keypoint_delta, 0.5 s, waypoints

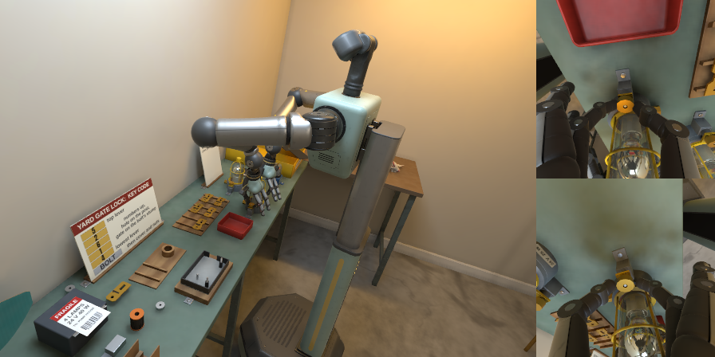R 92 762 1325, -9 99 -15, 83 -1 -56, 29, tips 0 -24 144, 23 94 136, 0 22 146, -23 98 133. L 51 762 1210, 9 99 14, -84 0 55, 18, tips 0 19 144, 23 -78 145, 0 -17 147, -23 -77 145. Base. Camera 824, 8 46 89, 99 -16 0

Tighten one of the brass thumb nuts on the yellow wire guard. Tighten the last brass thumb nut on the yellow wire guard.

R483499502512499463538499519t500500500i500508494m500500500r500505496 L500499500513501492488501508t500481492i500499500m500528486r500500500 B500500500
